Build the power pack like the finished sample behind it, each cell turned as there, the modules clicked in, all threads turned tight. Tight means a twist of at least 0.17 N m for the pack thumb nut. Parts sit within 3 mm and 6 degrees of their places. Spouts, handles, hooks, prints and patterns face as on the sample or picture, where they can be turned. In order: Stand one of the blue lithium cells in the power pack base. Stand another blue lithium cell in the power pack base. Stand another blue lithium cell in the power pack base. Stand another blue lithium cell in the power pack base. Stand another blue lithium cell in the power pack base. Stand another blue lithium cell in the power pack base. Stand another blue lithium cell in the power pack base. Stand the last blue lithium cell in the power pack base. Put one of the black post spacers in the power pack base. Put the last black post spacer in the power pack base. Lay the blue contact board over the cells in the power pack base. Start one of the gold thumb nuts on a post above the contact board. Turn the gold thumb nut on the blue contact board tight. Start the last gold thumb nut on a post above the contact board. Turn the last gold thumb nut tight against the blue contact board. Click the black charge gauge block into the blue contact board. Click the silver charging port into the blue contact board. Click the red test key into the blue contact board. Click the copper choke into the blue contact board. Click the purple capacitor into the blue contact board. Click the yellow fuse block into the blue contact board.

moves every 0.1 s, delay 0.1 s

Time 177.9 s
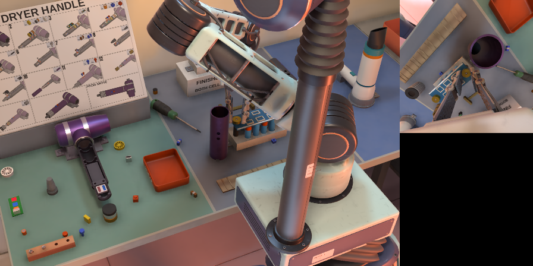C543 R527759536500600499401500516023e493643470

R500500499500517500500
hold
hold
R500500499500500500510
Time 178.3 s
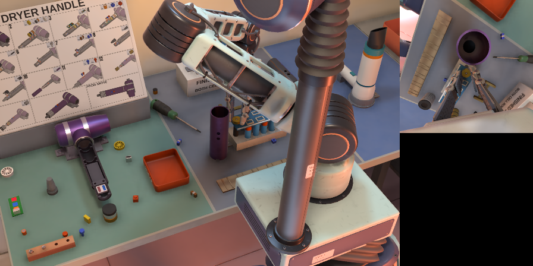C543 R527759536500600499407501536023e490646469

R500500499500500500507
hold
hold
R500500501500496500500
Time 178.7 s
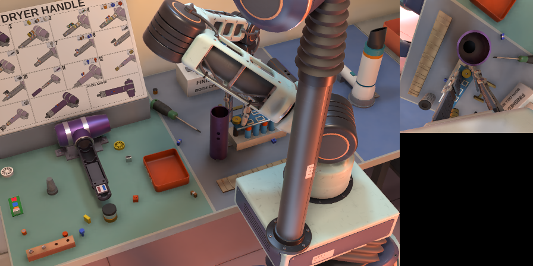C543 R527759536500600499407501537030e490646469

R500500500500477500500
R500500500500456500500
R501500500500447500500e513483507
R500500500500445500500
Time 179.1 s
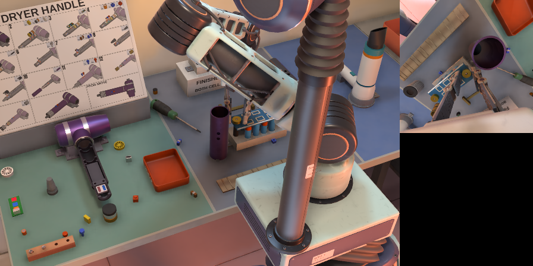C543 R527759536500600499400500493030e493643470

R500500500500444500500e515483507
R500500500500445501500
R500500500500446500500
R500500500500444500500e517484506
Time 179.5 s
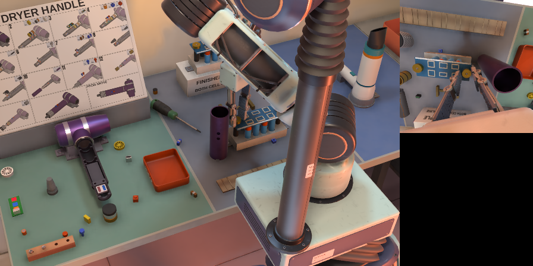C543 R528759536500600499438499422030e499635473

R500499500500445500500
R500499500500446500500
R500500500500446500500e520485508
R500500500500446501500
